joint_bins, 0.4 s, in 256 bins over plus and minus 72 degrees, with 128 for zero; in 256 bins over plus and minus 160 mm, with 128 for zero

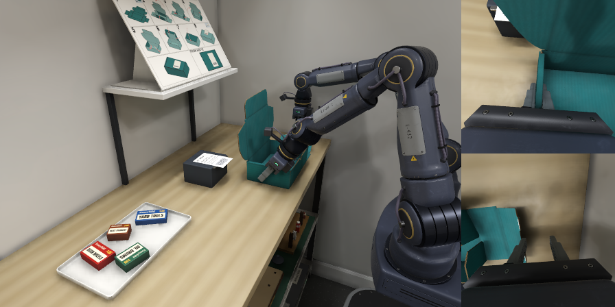R joints -3 39 -7 65 -15 76 -7, 575 -275 54, 0 2 -100, 14 -99 -2, 47. L joints -54 37 -43 109 -32 18 53, 539 112 26, 58 8 -81, 14 -99 0, 9. Torso joints 373. Base. Camera 108 912 528, 52 -74 -42, -82 -57 -1

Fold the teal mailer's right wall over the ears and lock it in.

122 127 130 130 130 130 135 112 128 128 128 128 128 128 128 17 128 128 128 128
